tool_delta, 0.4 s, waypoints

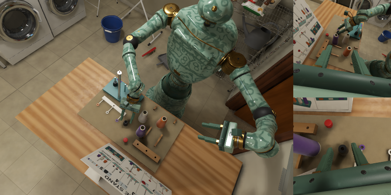R 24 935 342, -18 76 -62, -96 -1 27, 46. L 338 655 206, -74 57 36, 44 0 90, 50. Base. Camera 994, 13 88 46, 99 -15 0

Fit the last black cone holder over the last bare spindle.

R490500530499500501500 L500500500 B500500500
